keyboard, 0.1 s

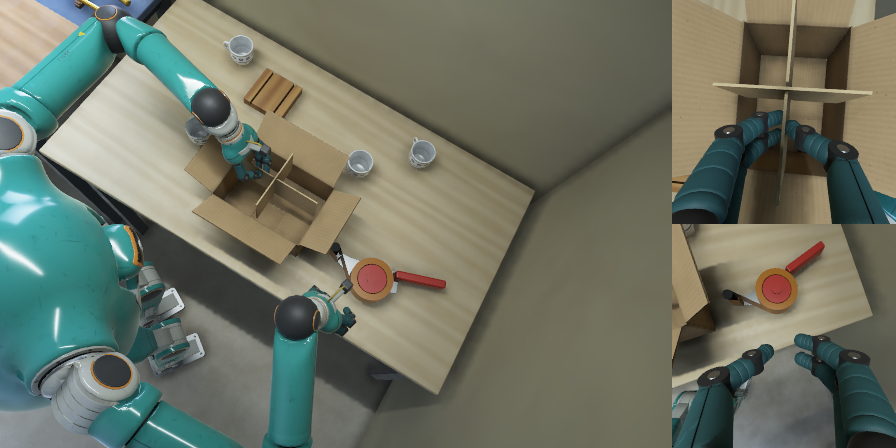R 108 1010 138, 36 91 19, 68 -12 -73, 22, tips 0 -20 146, 12 19 146, -12 19 146. L -66 1053 460, 36 92 -13, -48 6 -88, 0, tips 0 9 144, 12 -6 146, -12 -6 146. Base. Camera 1991, 10 95 30, 99 -11 0

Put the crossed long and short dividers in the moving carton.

L> f18
